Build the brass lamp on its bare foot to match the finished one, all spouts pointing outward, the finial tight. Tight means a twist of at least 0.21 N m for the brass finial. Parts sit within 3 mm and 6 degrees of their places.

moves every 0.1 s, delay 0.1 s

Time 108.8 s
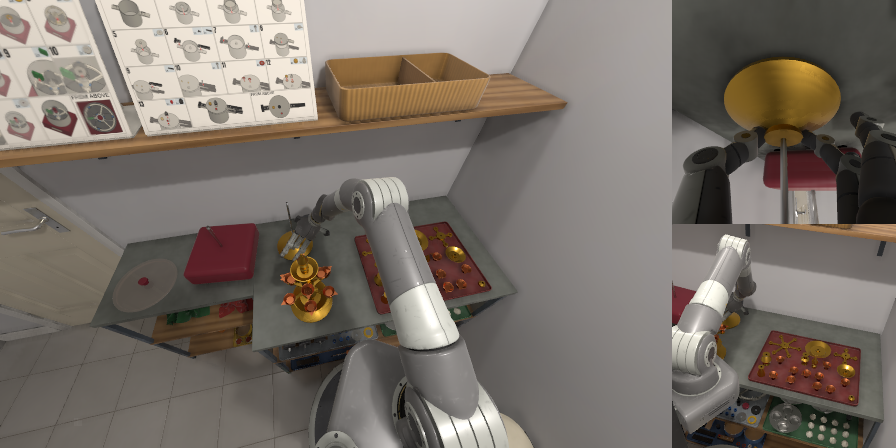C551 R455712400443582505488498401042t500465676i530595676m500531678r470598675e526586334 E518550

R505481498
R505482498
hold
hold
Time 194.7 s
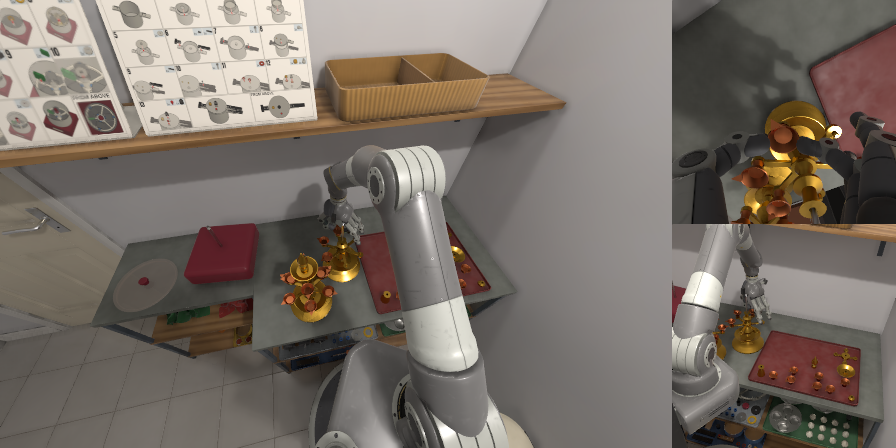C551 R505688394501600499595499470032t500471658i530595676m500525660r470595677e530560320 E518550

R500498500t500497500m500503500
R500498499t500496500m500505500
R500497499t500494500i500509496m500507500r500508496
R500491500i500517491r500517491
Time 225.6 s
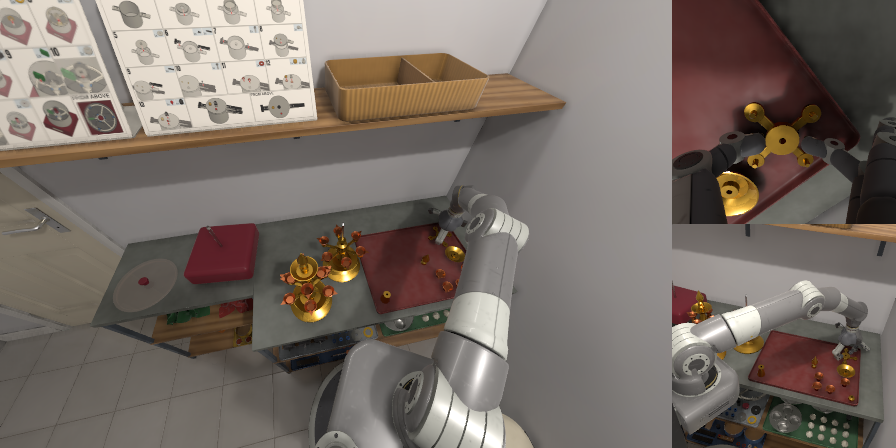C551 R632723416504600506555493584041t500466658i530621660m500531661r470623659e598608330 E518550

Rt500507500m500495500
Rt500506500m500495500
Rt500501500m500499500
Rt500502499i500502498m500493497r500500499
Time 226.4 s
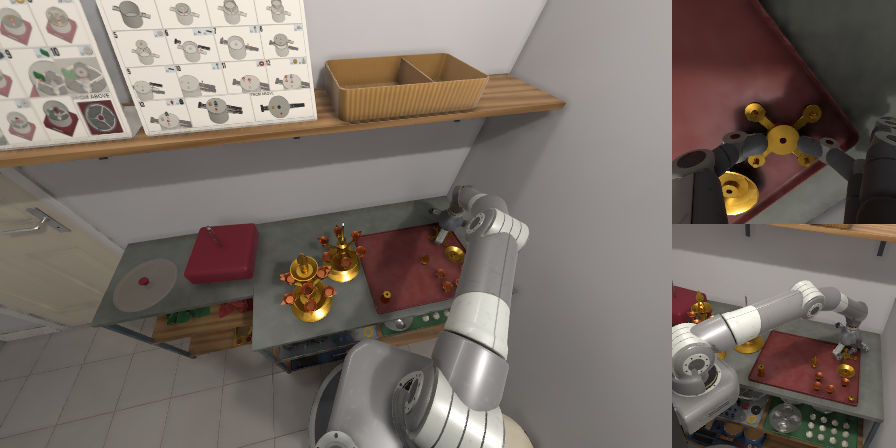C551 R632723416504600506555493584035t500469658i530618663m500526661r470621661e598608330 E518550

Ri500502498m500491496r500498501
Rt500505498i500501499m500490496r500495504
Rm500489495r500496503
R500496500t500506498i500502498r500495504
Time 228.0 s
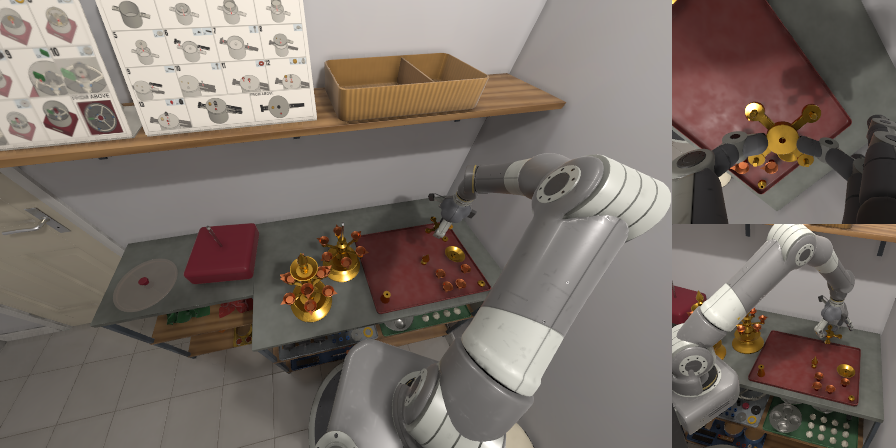C551 R604676390496599512552492585034t500468659i530612667m500526661r470607671e589551302 E518550

R446463474499501501500
R443465477498501501500t500514493i500496502m500478489r500498501
R440466479498501500500t500515493i500493504
R438469483498501499500i500492504m500477488r500497501
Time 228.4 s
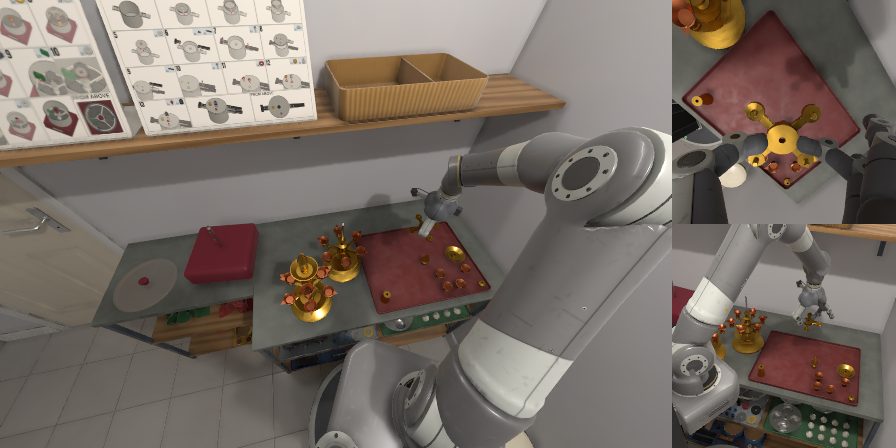C551 R580660380497599511553492584034t500468659i530606670m500526661r470605672e574537290 E518550

R436471486498501499500t500516492i500492504m500476487r500497502
R435474489497501499500i500494503r500495502
R433476492i500495503r500495502
R431479495498500499500
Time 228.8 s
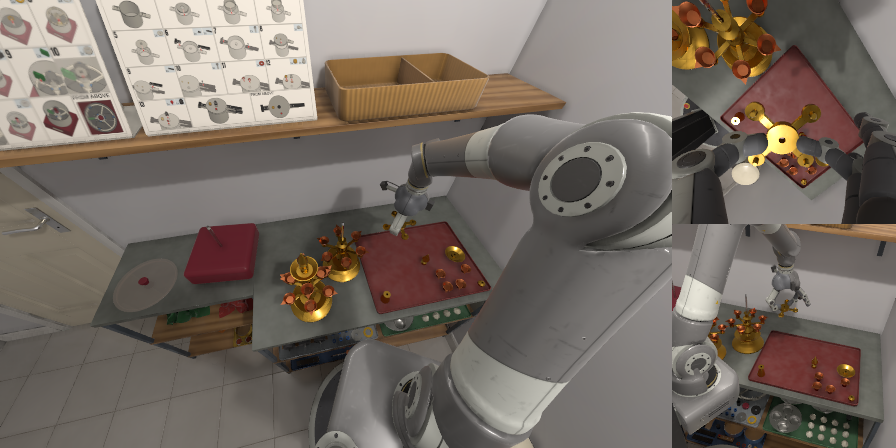C551 R551649374499600509555493583034t500468659i530598675m500526661r470600674e561531283 E518550

R431482498498500498500i500497501r500495502
R432486501498500498500e485503512
R434490504498500498500
R445496505
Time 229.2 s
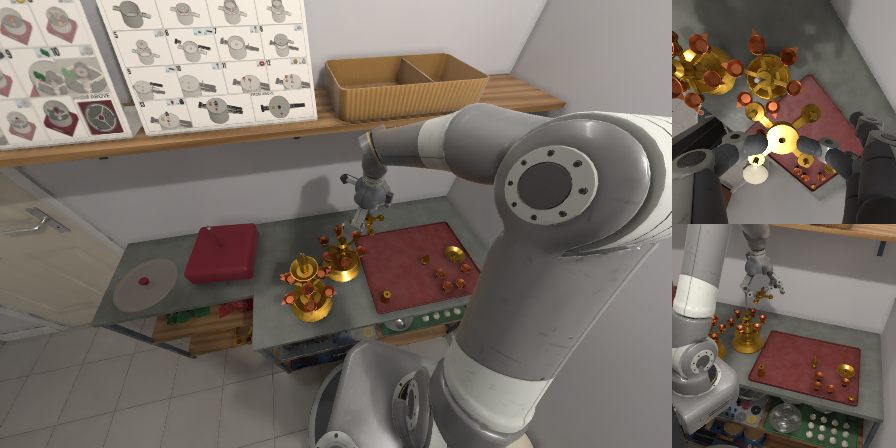C551 R522643374503600507555493583034t500468659i530594676m500526661r470595676e553532287 E518550

R457501505499499500500
R475505504
R491509502500499500500
R499507500
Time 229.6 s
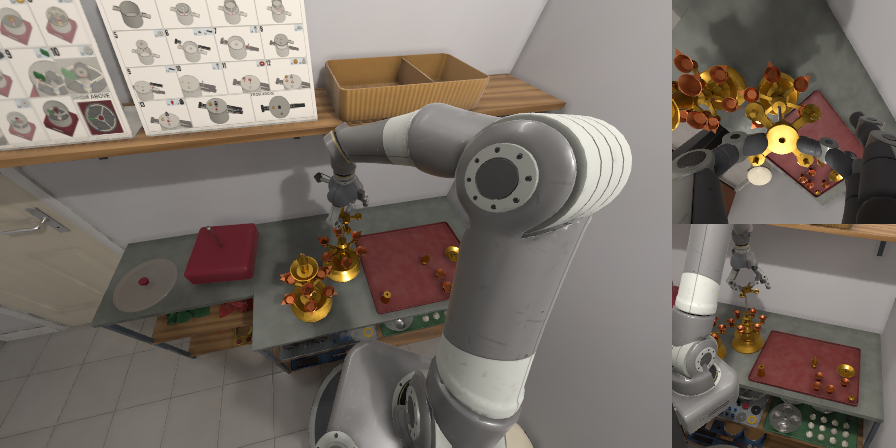C551 R509645376504600505554493584034t500468659i530594676m500526661r470595676e549535293 E518550

hold
hold
hold
hold
hold
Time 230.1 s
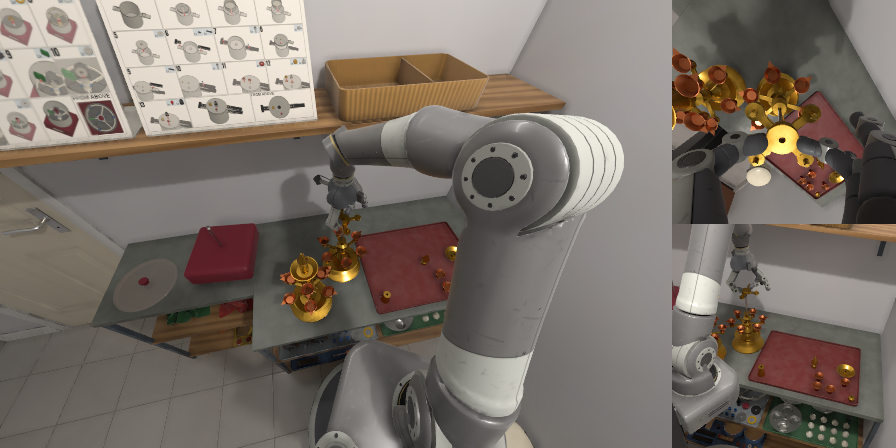C551 R509646376503600506554493584034t500468659i530594676m500526661r470595676e549535293 E518550

hold
R500503501499501502500
R500507502497501503500
R500511501
R500513500
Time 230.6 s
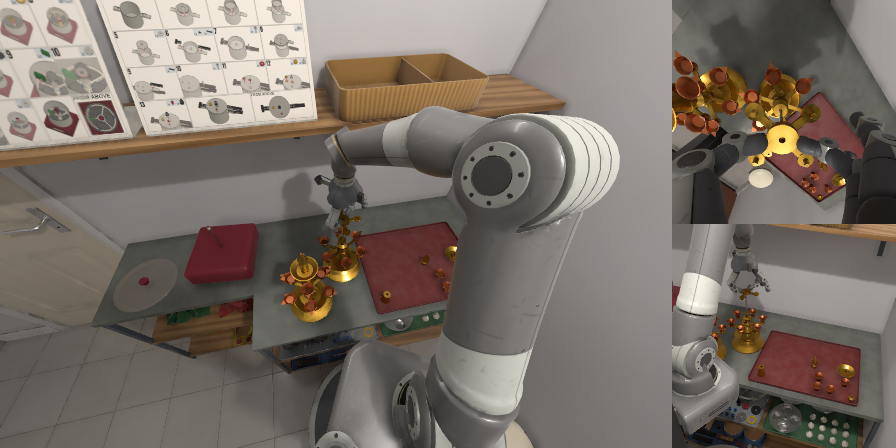C551 R509648376501600503555497584034t500468659i530595676m500526661r470595676e550536296 E518550

R500516499
R500521500
R500528500
R500532500
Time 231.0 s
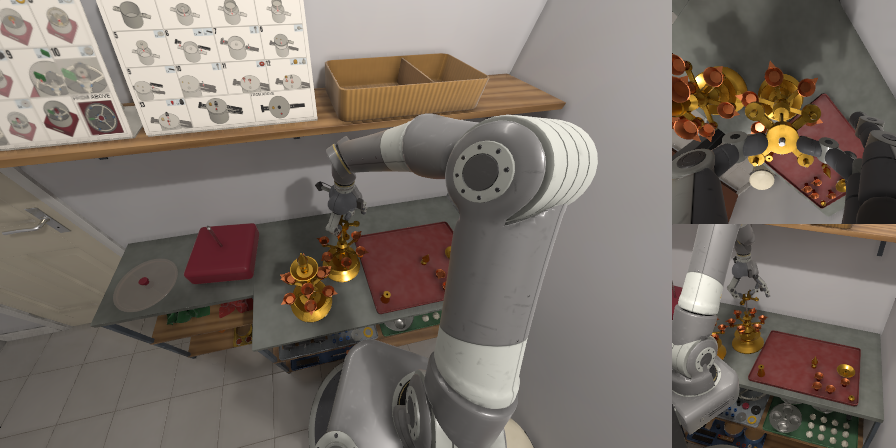C551 R509657376501600503555497584034t500468659i530595676m500525661r470595676e549539300 E518550

R500534500
R500532500
R500524500
R500515499
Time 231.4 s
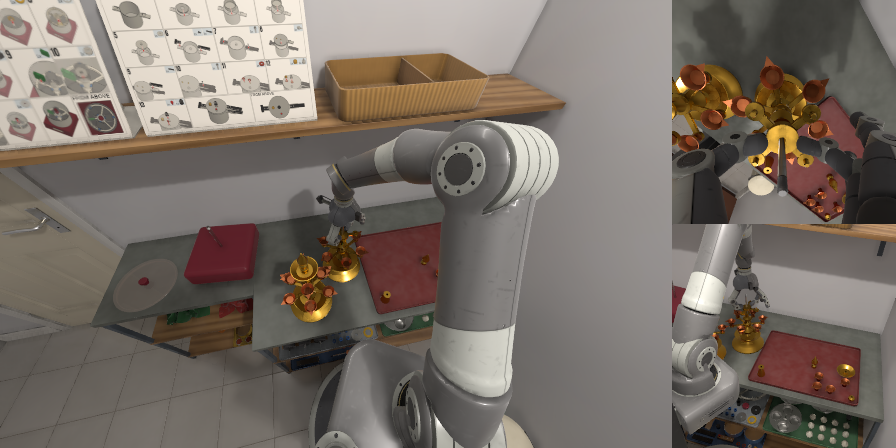C551 R509672376501600503555497584034t500468659i530595676m500525661r470595676e548544307 E518550

R501507499
hold
R500499500
Rm500477488
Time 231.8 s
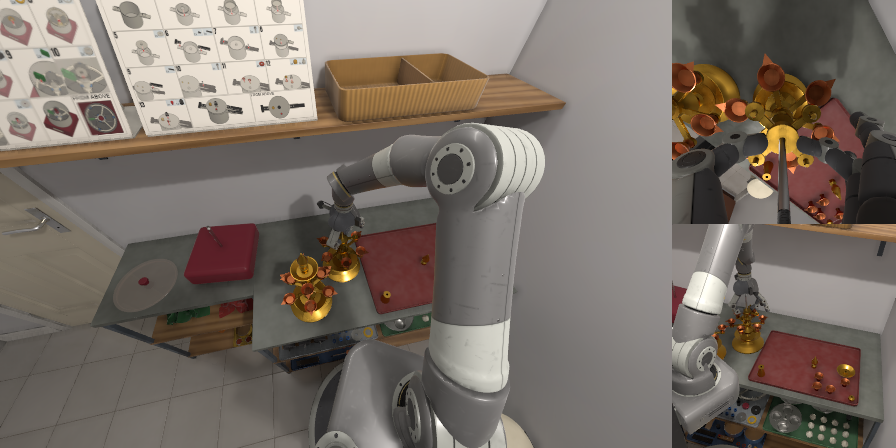C551 R509675376501600503555497584034t500468659i530595676m500526661r470595676e548544308 E518550

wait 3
Rt500508496m500488495
Rt500499500m500499500
R500498500t500498500m500501500
Rt500497500m500503500
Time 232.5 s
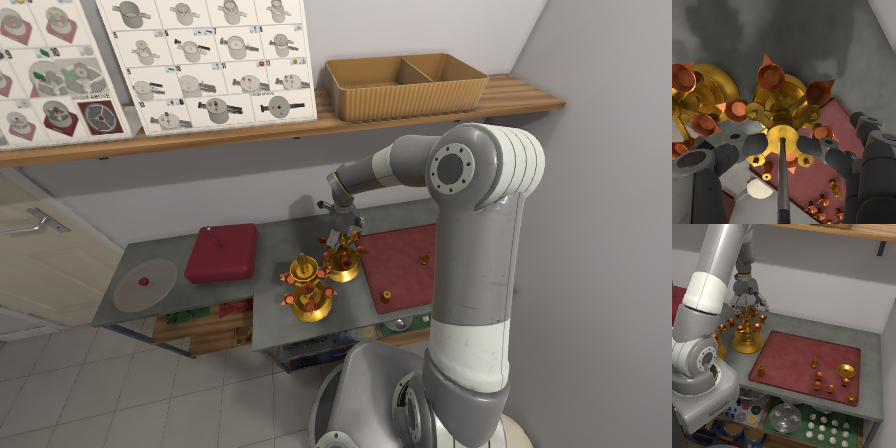C551 R509675376501600503554497584034t500468659i530595676m500526661r470595676e548544307 E518550

R500498500t500496500m500505500
R501498500t500493502i500514493m500510501r500513493
R501493500t500495501i500520489r500517491
R501488499t500498501i500520488r500517490
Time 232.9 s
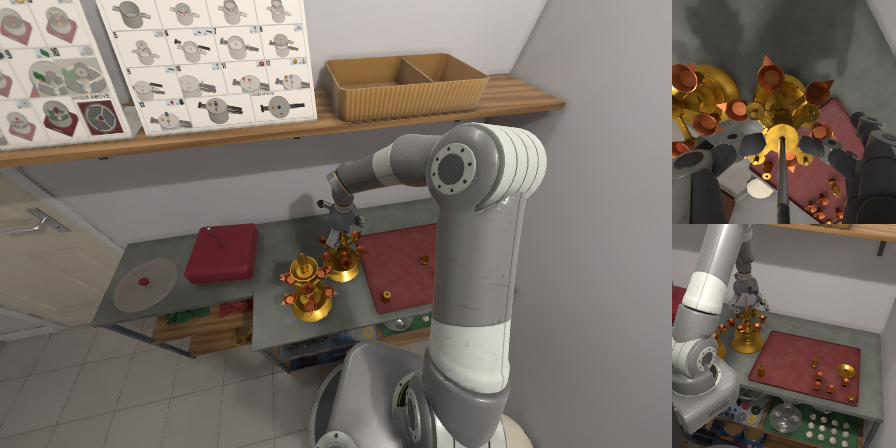C551 R509674376501600503554497584046t500463660i530602673m500533662r470601673e548544306 E518550

R505488498499502499500i500516489m500502500r500515490
R512492496499505499500i500511491r500513490
R525493491499510498500i500507494r500510492e509492489
R539492486498517498500
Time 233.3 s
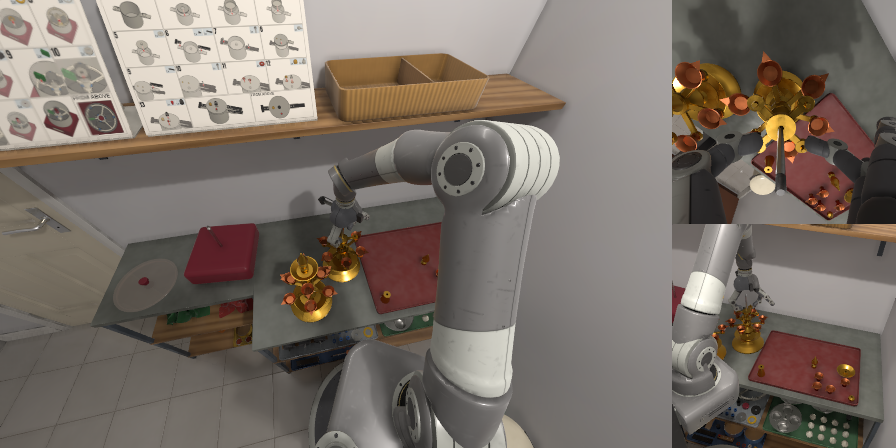C551 R513669375502600502559497581051t500462660i530621660m500536662r470620661e550541302 E518550

R552490482498523498500i500503497
R560492479498528498500
R563494478498530499500r500501499
R564497479499532499500i500503497
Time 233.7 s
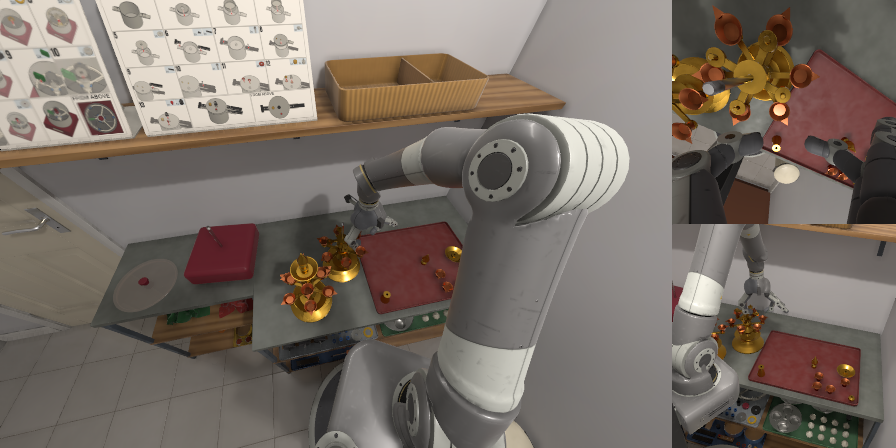C551 R536666367505600499584497554050t500462660i530619662m500536662r470624658e556534292 E518550

R565502481500532499500i500503497
R565506483501531500500i500503497
R565511485501530500500i500503497
R564516487502529499500i500503497
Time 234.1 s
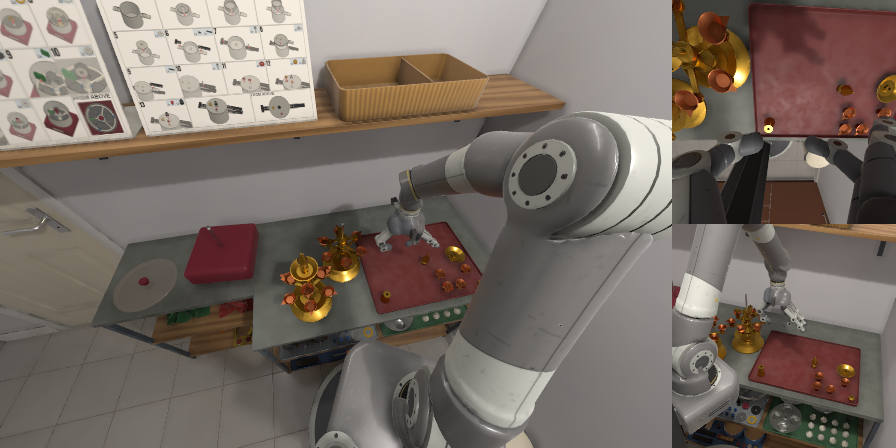C551 R565667359503600497600497507050t500462660i530617663m500536662r470625657e562532287 E518550

R562523492502526498500i500504496
R560528496502522498500e525513515
R558534501502516498500i500506495
R555539506502511499500
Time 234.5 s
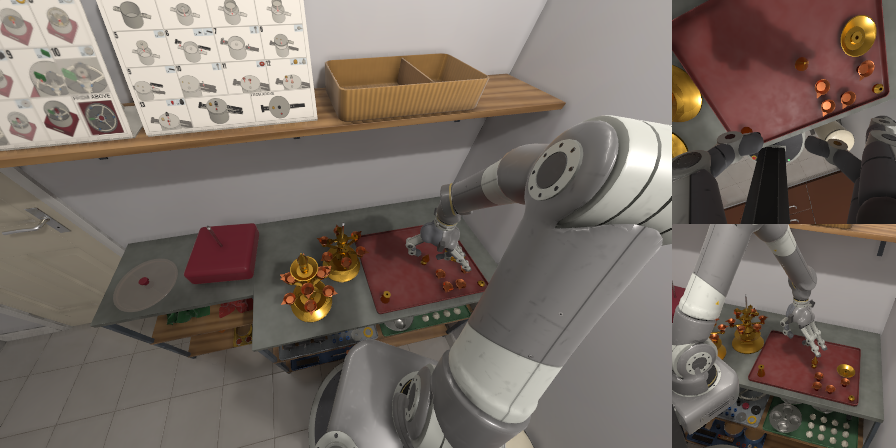C551 R592678356504600498595496470050t500462660i530615665m500536662r470625657e573538293 E518550

R548545510501506499500
R541549513i500505496
R530550512500498499500i500505496
R518546509500496499500i500505496
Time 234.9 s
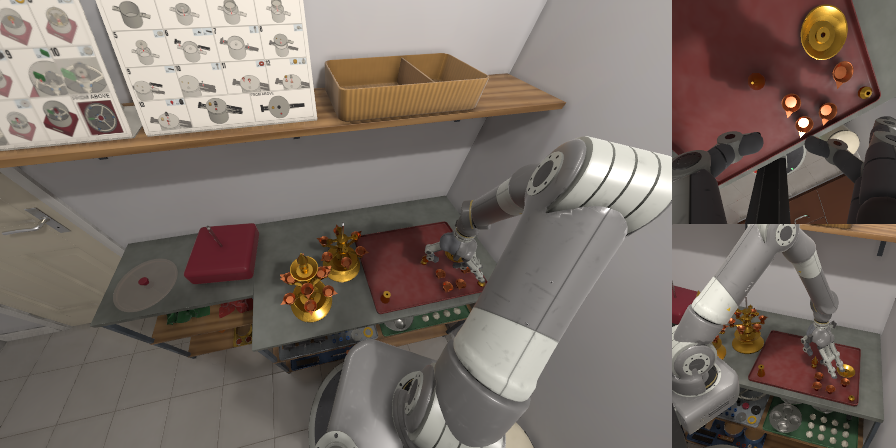C551 R612698360504600498593496462050t500462660i530619662m500536662r470625657e586553307 E518550

R507534506i500504496
R501521503
R499509501
R499503500
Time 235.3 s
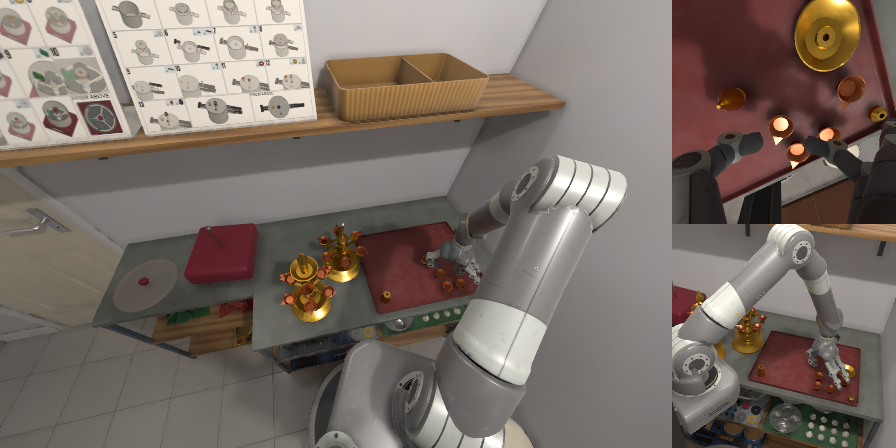C551 R616711362504600498594495465050t500462660i530624658m500536662r470625657e589561313 E518550

hold
hold
hold
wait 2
R500508500t500501499m500498499
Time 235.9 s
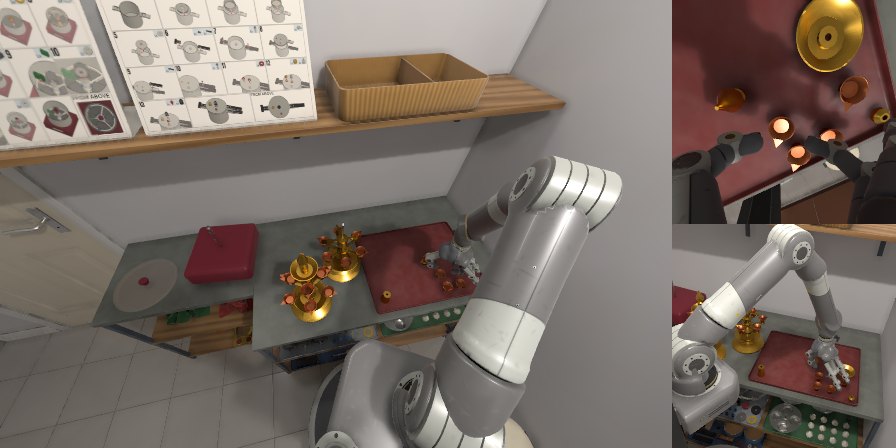C551 R615711362505600498594495465050t500462660i530624657m500536662r470625657e589561313 E518550

R499517500500501500500t500503499i500497503m500495499r500496503
R499520500t500501499i500500501m500498499r500500501
R500518500t500502499i500497502m500496499r500498502
R500510500t500505497i500494505m500493496r500494505
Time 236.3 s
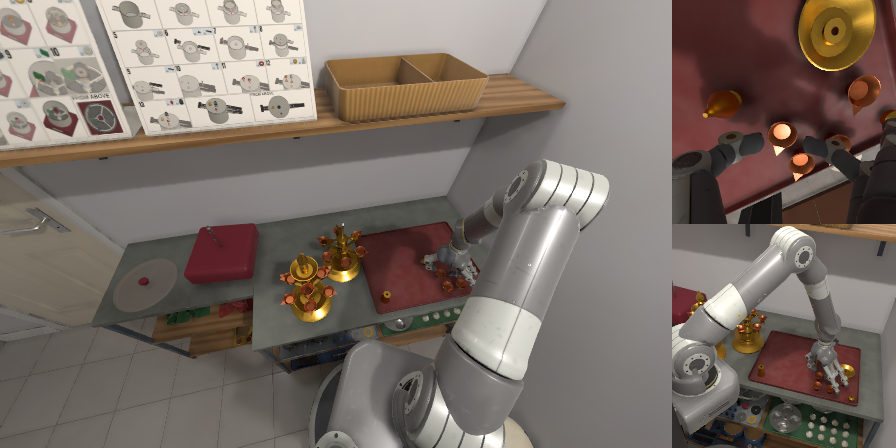C551 R615718362504600498593495465046t500464659i530624658m500533661r470623658e590566316 E518550

Rt500500499i500502498m500502499r500501499
Ri500505496m500504500
Ri500505496r500505496
R500500500t500506500i500505496m500496501
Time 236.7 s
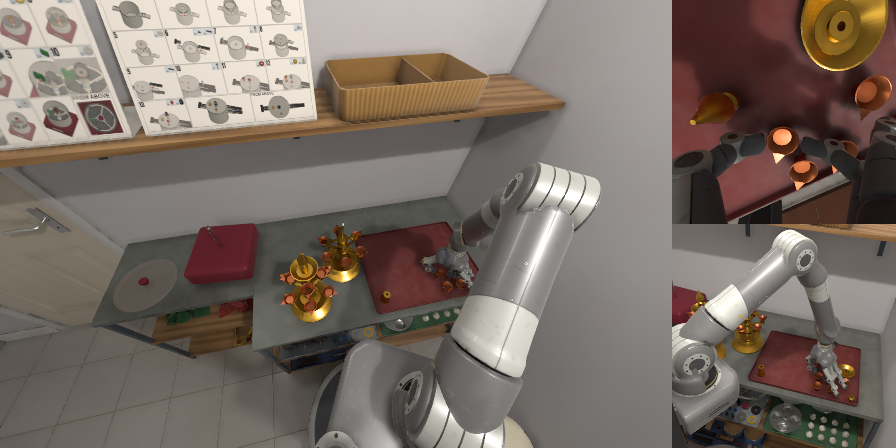C551 R615720362505600498593495465045t500465658i530621660m500533660r470623658e590566317 E518550

Rt500503500m500495500
Rt500505500m500495500
Rt500505500m500495500
Rm500495500
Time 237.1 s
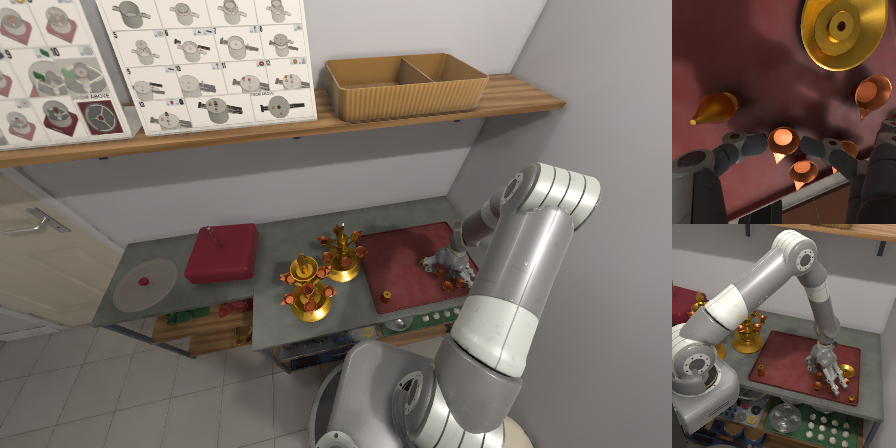C551 R615720362505600498593495465037t500469658i530623659m500529660r470625657e590566317 E518550

Rt500499500m500499500
Rt500500499i500501499m500496498r500498502
Rt500501499i500498502m500495498r500495504
R500500500t500503499i500496503r500494505
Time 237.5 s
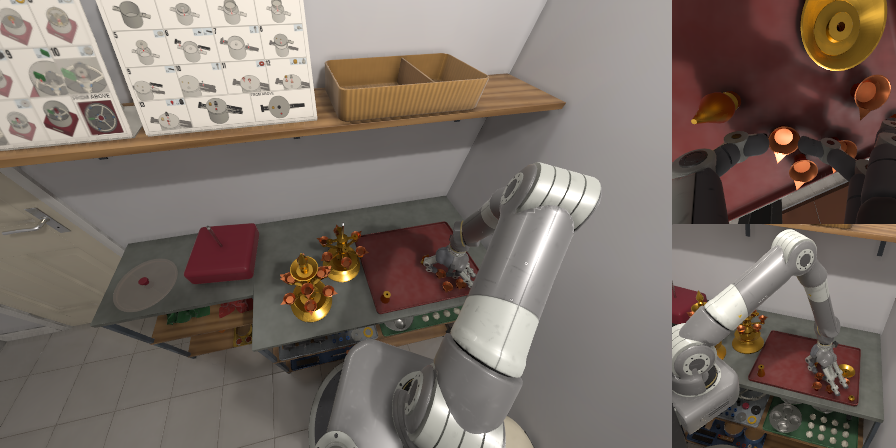C551 R615720362505600498593495465034t500470658i530622659m500527659r470624658e590566317 E518550

R500493500i500496503r500495504
R498483500t500503499r500493505e499488491
R493467499500499500500t500504499i500501499m500496499r500493505
R486455497499497500500i500502499m500495499r500493505
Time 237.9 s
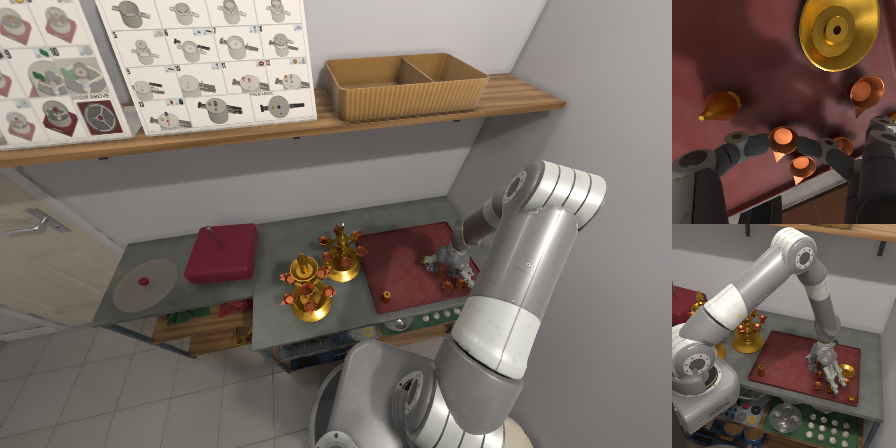C551 R614715362505600498593495465032t500471658i530614666m500525659r470616664e588561313 E518550

R472449497499494500500t500505498i500501499m500494498r500492505
R458449497499492501500t500505498i500499500m500492497r500492505
R449452497499491501500t500506498i500497502m500491497r500492505
R446455496500490501500i500493505m500490496r500492504
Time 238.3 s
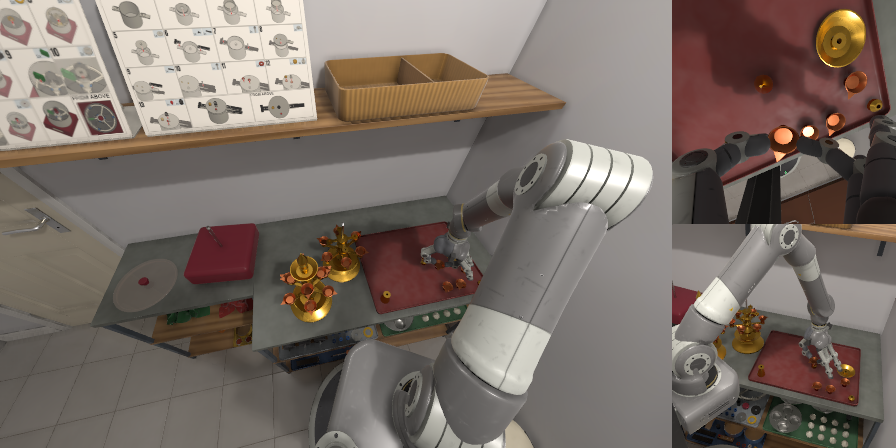C551 R601693360505600499596495474031t500471658i530613666m500525660r470607670e576544302 E518550

R445457496500490501500t500507497i500492505r500492504e473473471
R443458497499490501500r500493503e475477472
R442460498499490501500i500496503r500495503
R440462499499490501500i500495503
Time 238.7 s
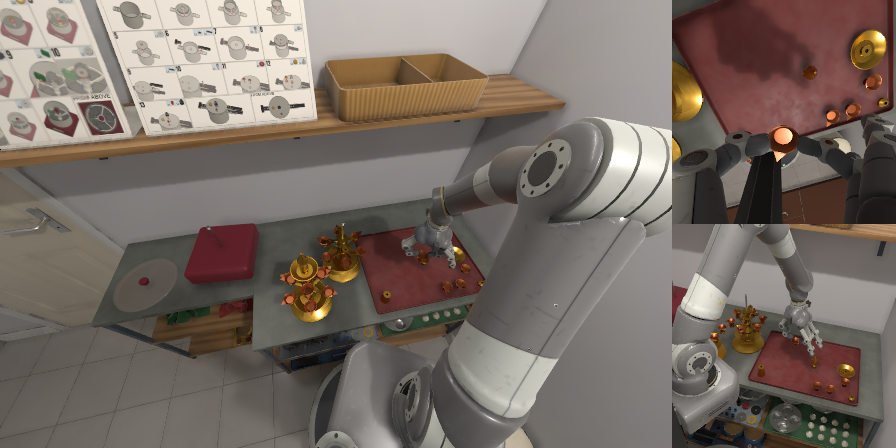C551 R576674359504600500599496488031t500471658i530605672m500525660r470598674e563533288 E518550

R439465500499489501500i500496502r500498501
R438467502500488502500i500501499
R436471503500487502500i500500499
R434477505499485501500i500498501r500499500
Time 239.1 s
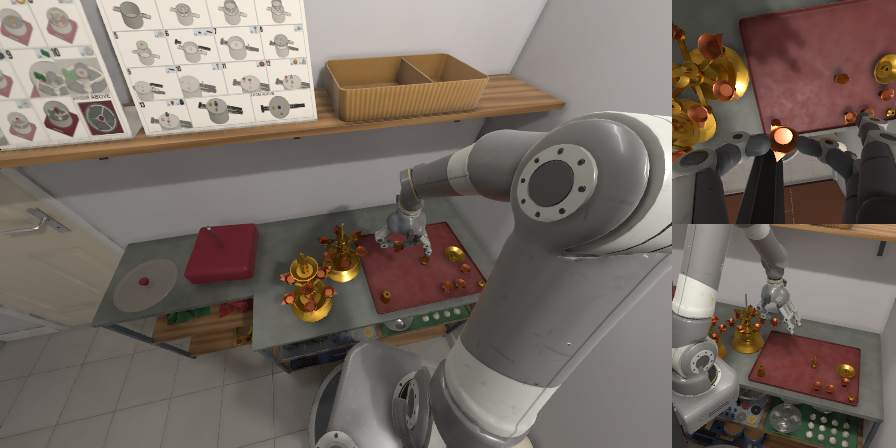C551 R549659359503600501600497505031t500471658i530603673m500525660r470595676e554529280 E518550

R432488507499483501500
R433499509499482502500i500495502
R444514509499483502500
R458525508500486501500
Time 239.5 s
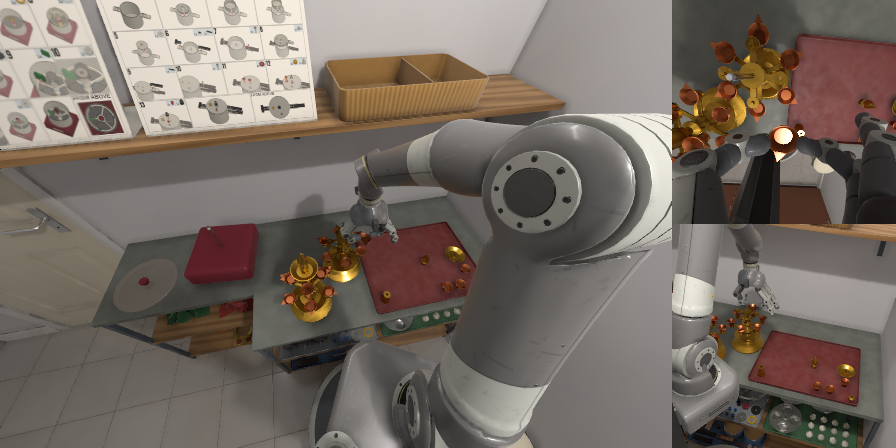C551 R520655362502600501595498531031t500471658i530598675m500525660r470594676e548532287 E518550

R477526504500491501500i500498501
R492520501
R500510500
hold
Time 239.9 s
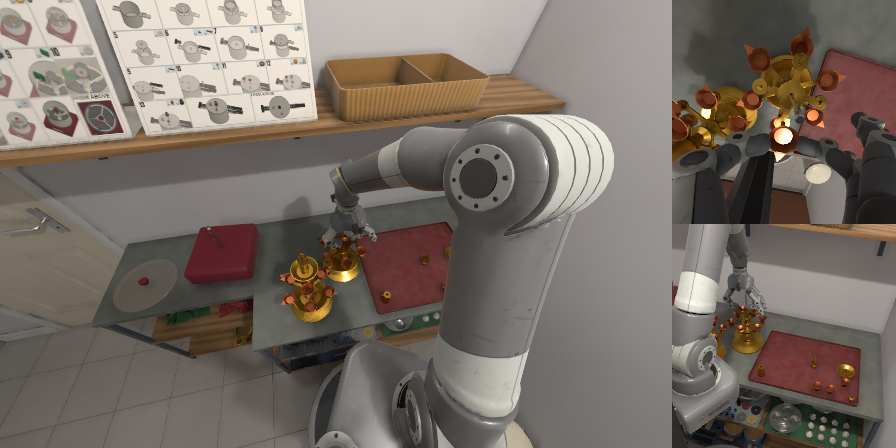C551 R511665363502600500591499541031t500471658i530595676m500525660r470594676e546535294 E518550

R501500500
hold
hold
hold
hold
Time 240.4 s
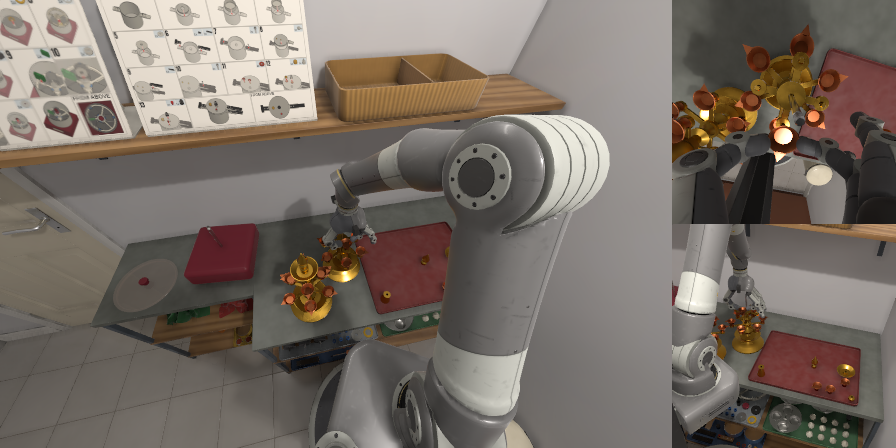C551 R512665363501600501591499541031t500471658i530595676m500525660r470594676e547535294 E518550

R500502500501500500500e503502502
R500505501
R500508501
R499508500
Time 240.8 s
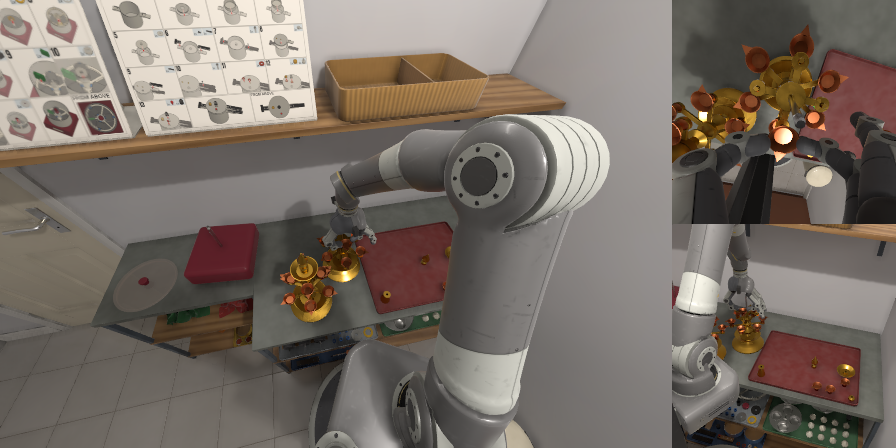C551 R512667364501600501591498541031t500471658i530595676m500525660r470594676e547536295 E518550

R499507500
R500506500
hold
R500501500
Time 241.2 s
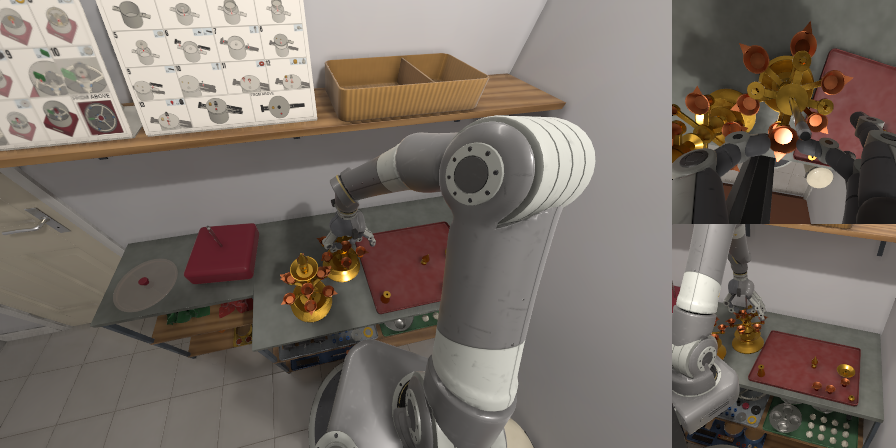C551 R511670364501600501591498541031t500471658i530595676m500525660r470594676e547537296 E518550

hold
hold
Rt500503498m500495498
R500499500t500501500m500499500
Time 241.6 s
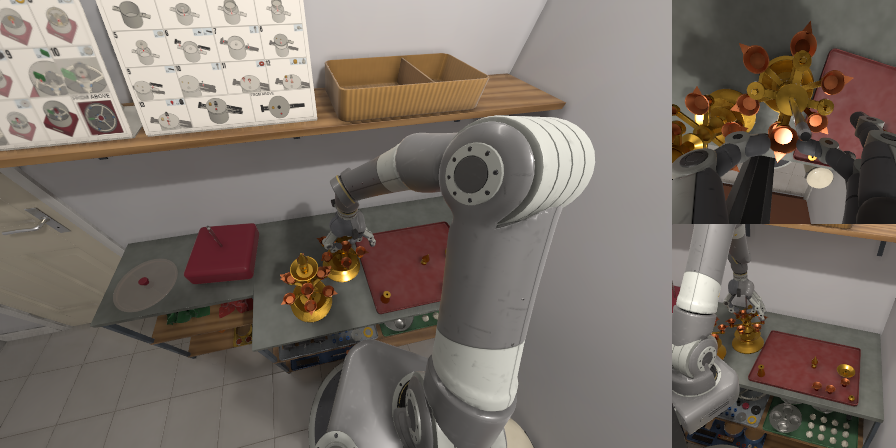C551 R511670364501600501591498541031t500471658i530595676m500525660r470594676e547537297 E518550

Rt500498500m500502500
R500499500t500497500m500503500
R500498500t500495500m500505500
R500497500t500493500i500511494m500507500r500511495
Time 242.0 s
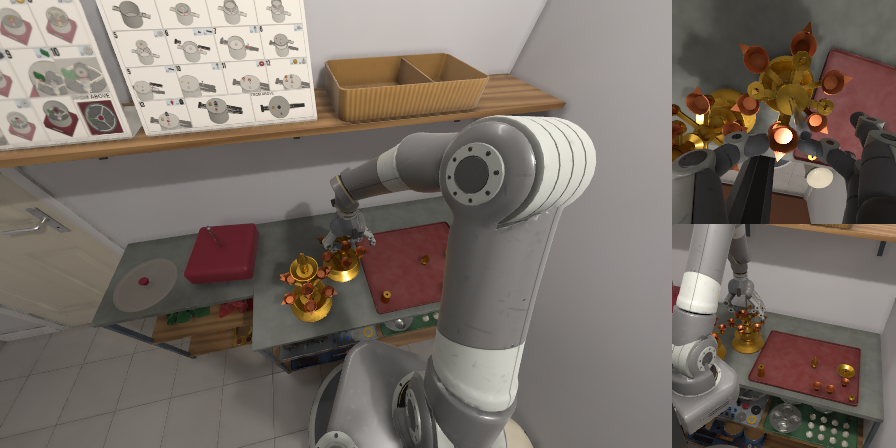C551 R511669364501600501591498541036t500469658i530595676m500528660r470594676e547537296 E518550

R501493498i500519490r500517491
R502489497i500520488r500521488
R506490496500502500500i500515489r500519487
R513494494500504500500i500506495
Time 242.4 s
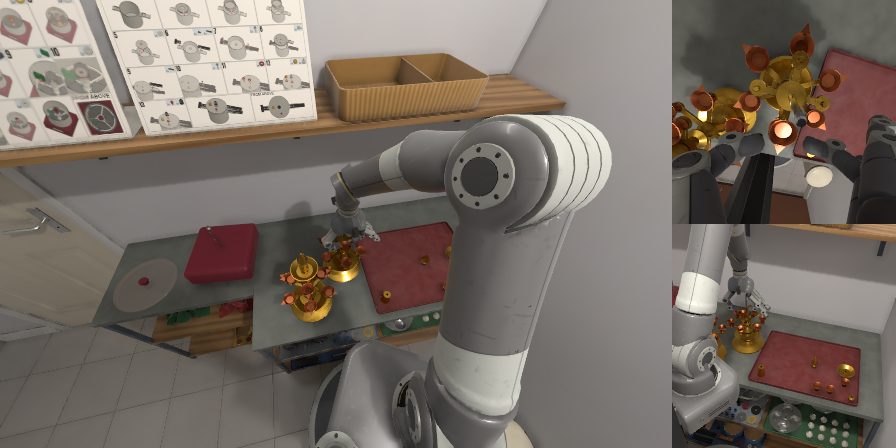C551 R513666363501600502592498540047t500464658i530614666m500534660r470616664e548535293 E518550

R527495491500508500500i500506495r500508493
R541494486500513500500
R553494483499517500500i500506495r500503498
R561496483499519499500i500504497
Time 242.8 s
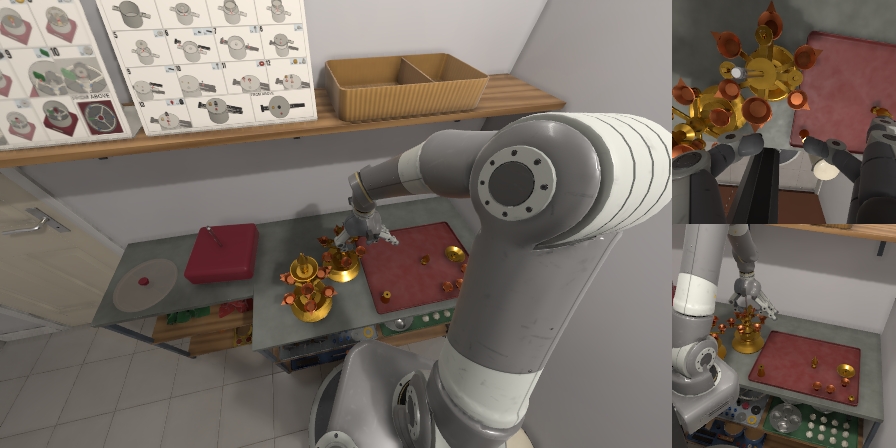C551 R529663357501600501598498522047t500464658i530616664m500534660r470624657e551530284 E518550

R564499485498520499500i500505496
R565502486498521499500i500505496
R565508488498521499500i500505495
R564512491498520499500i500504496
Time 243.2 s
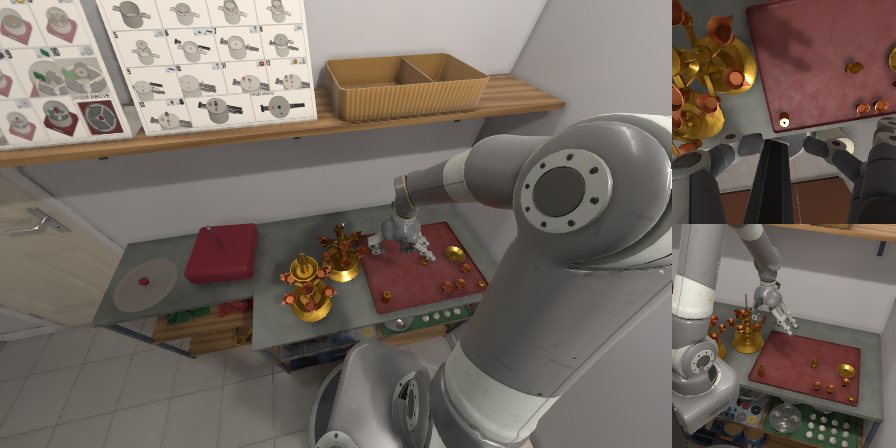C551 R558664351502600499600498491047t500464658i530621660m500534660r470625657e557529279 E518550

R564517493498521499500i500504496
R563521495499520498500i500503497
R561526497500520498500e526513520
R559530497500519499500
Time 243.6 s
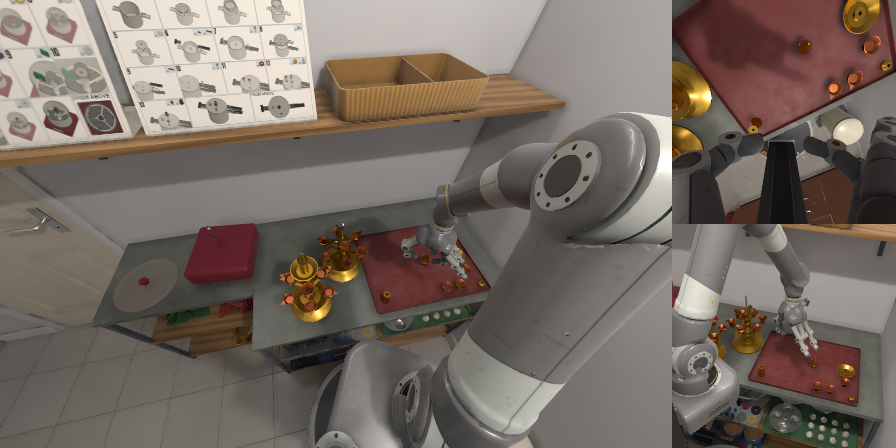C551 R586673349502600496592497460047t500464658i530619662m500534660r470625657e567533286 E518550

R557534497500518499500i500503497
R554538497501518498500i500506494
R549543497501516497500
R544547497501514497500i500507494
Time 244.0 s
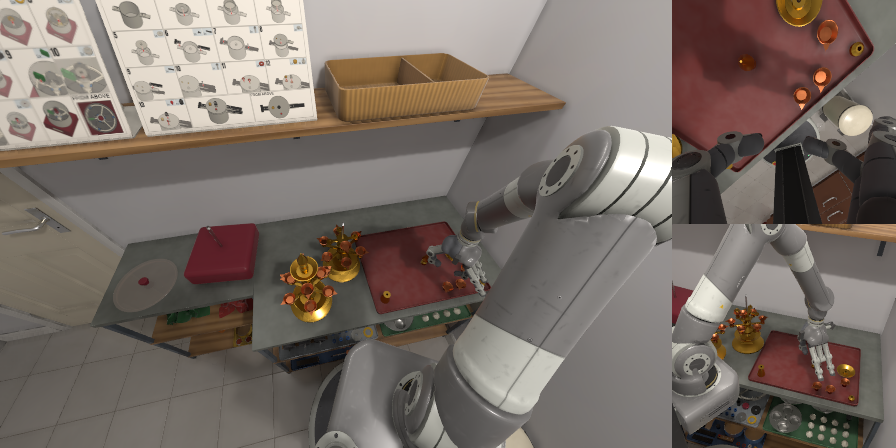C551 R610690347502600495578495437047t500464658i530619662m500534660r470625657e580543298 E518550

R530548498501510498500
R516545498501505499500i500504497
R505534499i500502498
R500520501
